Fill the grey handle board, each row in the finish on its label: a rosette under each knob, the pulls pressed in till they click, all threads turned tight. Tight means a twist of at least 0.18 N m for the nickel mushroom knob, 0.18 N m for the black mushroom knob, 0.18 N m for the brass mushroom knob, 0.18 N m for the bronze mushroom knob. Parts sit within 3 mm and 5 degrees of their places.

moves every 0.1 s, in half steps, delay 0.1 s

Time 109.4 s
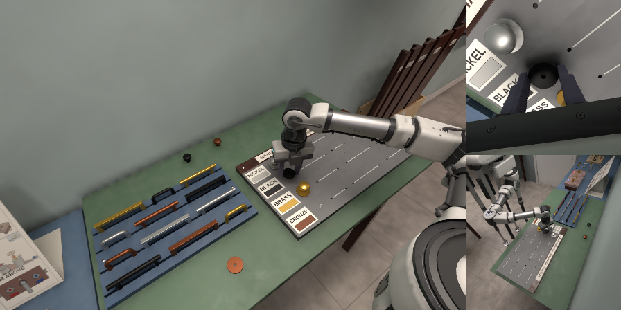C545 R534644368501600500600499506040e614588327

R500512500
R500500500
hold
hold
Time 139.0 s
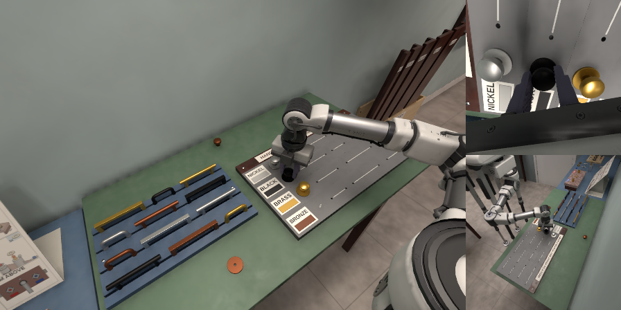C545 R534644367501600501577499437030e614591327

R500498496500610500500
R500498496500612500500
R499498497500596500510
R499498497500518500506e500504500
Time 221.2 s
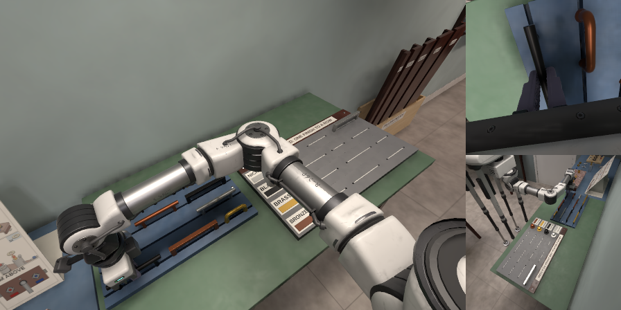C545 R427643297500600501448499585011e506584340

R509448505
R520432513
R541432529
R563442543
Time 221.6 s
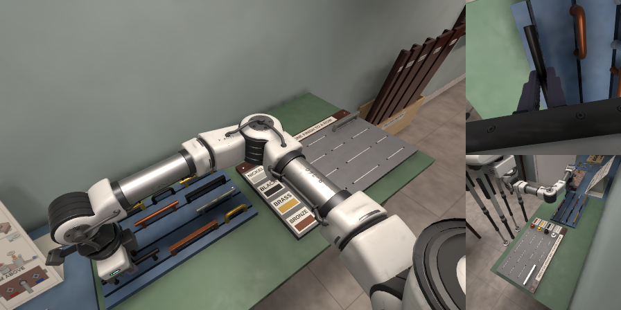C545 R429633298500600501448499585011e509579342

R578462553
R586482559
R591494559e603510532
R589498558
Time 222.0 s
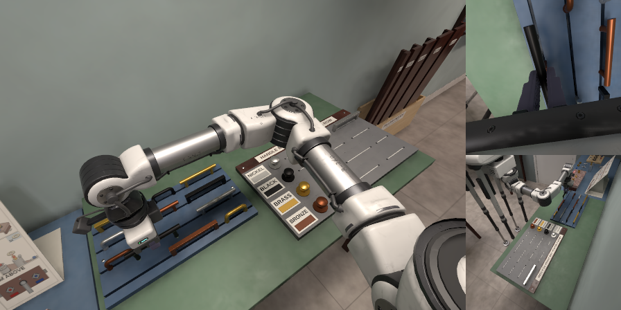C545 R446624308500600501448499585011e526575349

R588500560
R590500561
R591500559
R589500558
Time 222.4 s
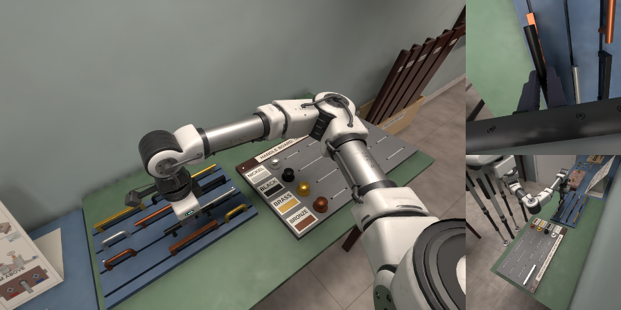C545 R465624321500600501448499585011e550577352

R589500558
R589500558e606478479
R589500558e605472472
R589498558503500499500
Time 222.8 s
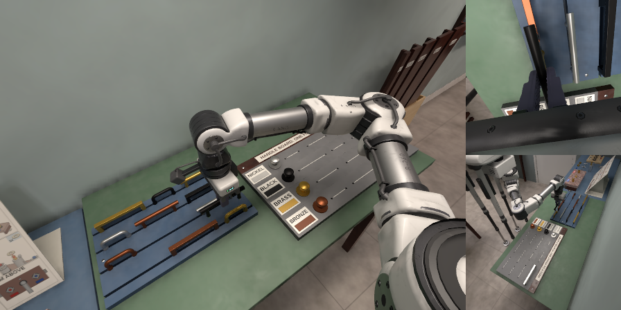C545 R485624334500600500448500585011e574577350

R586500559
R588500560
R588498560
R589498558
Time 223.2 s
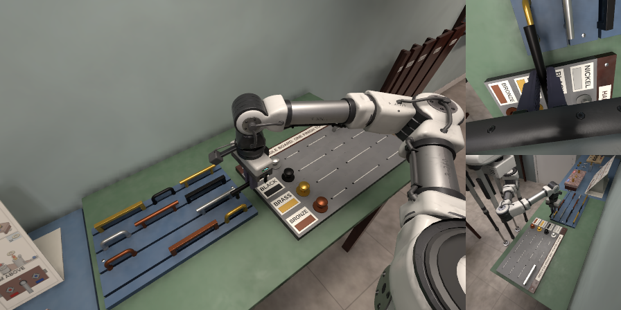C545 R505624346500600501448499585011e595577341

R589500558
R588500560
R588500560
R588500560e548490455
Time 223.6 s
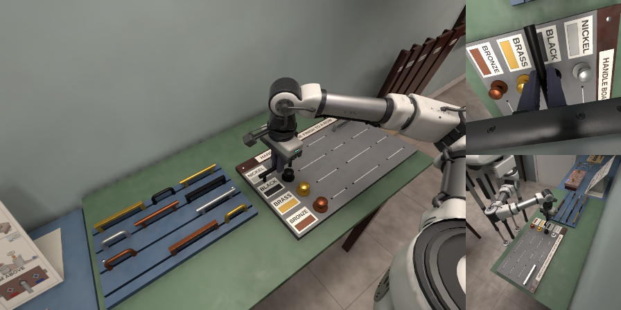C545 R525624359500600501448499585011e610578331

R589498558e544476455
R587498557e537482461
R588498560e528494468
R588500560
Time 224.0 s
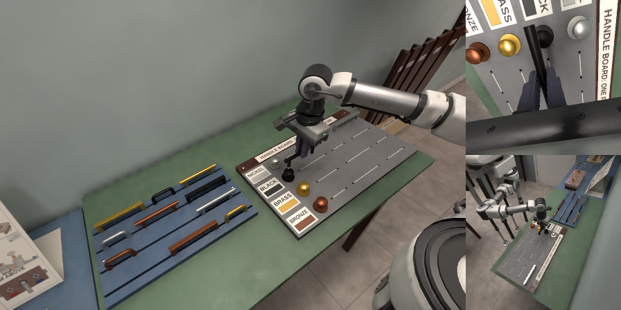C545 R544624371500600501448499585011e620576322

R588500560
R588498560
R588498560
R588500560
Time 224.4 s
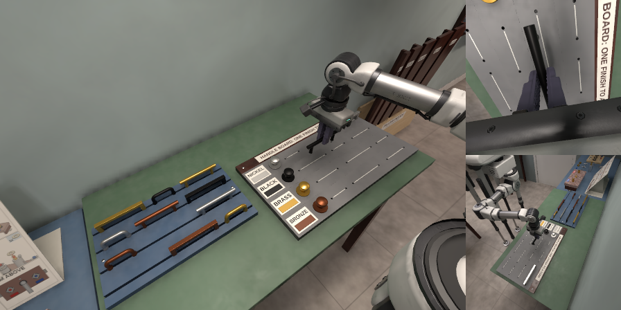C545 R564624384500600501448500585011e624576317

R588500560
R588500560
R586500559502498501500
R586500559
